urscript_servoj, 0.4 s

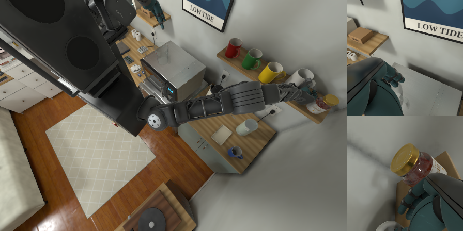R joints -42 132 -14 66 44 -18 -143, 625 -808 1408, 95 -21 -23, -28 -89 -36, 22, tips 15 28 125, 24 65 125, 6 65 125, -10 41 66. L joints 112 32 -72 104 -95 103 -66, 490 47 1567, 5 -44 -90, -81 -54 22, 96, tips 15 12 123, 21 -106 124, 4 -106 125, -13 -107 122. Torso joints 702. Base. Camera -103 -424 2000, 32 24 -92, 54 -84 -3
servoj([-0.7288, 2.3030, -0.2356, 1.1580, 0.7758, -0.3220, -2.4936]) # right
rq_move(197) # right
set_thumb([0.015, 0.028, 0.125]) # right
set_index([0.024, 0.065, 0.125]) # right
set_middle([0.006, 0.065, 0.125]) # right
set_ring([-0.010, 0.041, 0.066]) # right
servoj([1.9522, 0.5635, -1.2608, 1.8153, -1.6548, 1.7895, -1.1469]) # left
rq_move(0) # left
set_thumb([0.015, 0.012, 0.123]) # left
set_index([0.021, -0.106, 0.124]) # left
set_middle([0.004, -0.106, 0.125]) # left
set_ring([-0.013, -0.107, 0.122]) # left
set_torso([0.702])
set_base([0.000, 0.000, 0.0000])

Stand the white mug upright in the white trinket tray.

servoj([-0.7648, 2.3221, -0.2331, 1.1235, 0.8128, -0.3030, -2.4998]) # right
rq_move(196) # right
set_index([0.024, 0.065, 0.126]) # right
set_middle([0.007, 0.066, 0.125]) # right
set_base([0.000, 0.000, -0.0002])
